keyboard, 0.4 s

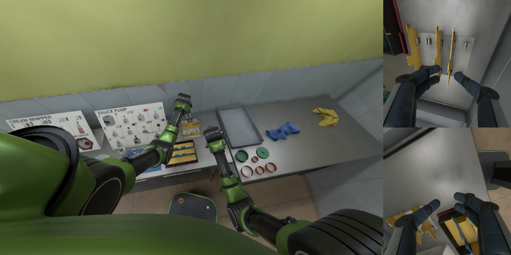R 115 769 373, 0 100 0, -16 0 -99, 26, tips 0 -22 145, 12 21 146, -12 21 146. L -17 790 589, 18 97 -16, -15 19 97, 26, tips 0 22 145, 12 -21 146, -12 -21 146. Base. Camera 880, 0 84 54, 100 0 0

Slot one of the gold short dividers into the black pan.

L> f23 s1 l1 x15 thumb 0 -7 0 index 0 5 0 middle 0 6 0
